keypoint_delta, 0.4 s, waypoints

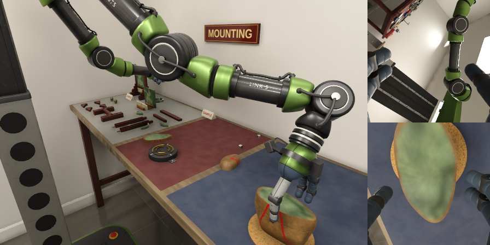R 222 380 429, 0 100 3, 83 -1 56, 91, tips 0 -55 145, 12 53 147, -12 54 147. L -96 196 1103, -7 0 -100, 65 -76 -5, 91, tips 0 55 145, 12 -54 146, -12 -54 146. Base. Camera 480, -1 38 93, 100 4 0

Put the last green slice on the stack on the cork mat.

R490464515517506490531492485t500500500i500500500m500500500 L500500500503497500497504500t500500500i500500500m500500500 B500500500
